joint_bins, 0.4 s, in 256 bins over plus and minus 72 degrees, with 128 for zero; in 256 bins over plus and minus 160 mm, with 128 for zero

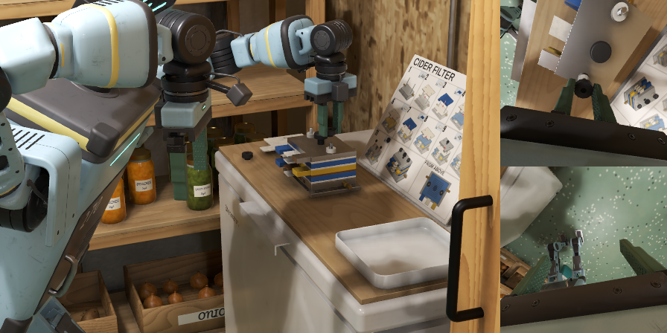R joints 18 136 42 119 -39 86 -131, 355 -247 302, 0 0 -100, 0 -100 0, 110. L joints 130 65 -87 94 96 -104 161, 505 422 159, -1 0 -100, 75 66 -1, 27. Torso joints 380. Base. Camera 648 -1357 748, -17 92 -35, 98 17 -3

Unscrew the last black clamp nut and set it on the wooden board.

128 128 128 128 128 128 128 255 126 147 133 142 128 124 72 0 128 128 128 128
